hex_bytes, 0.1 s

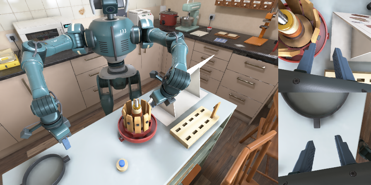R -323 528 330, -3 100 -3, -79 -1 61, 39. L 74 442 473, -23 88 41, 85 -2 52, 34. Base. Camera 617, -1 63 78, 100 2 0

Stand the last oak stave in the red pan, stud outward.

8517CC8527F97CF8B5A4475590F7B98B777F65EB18800800800
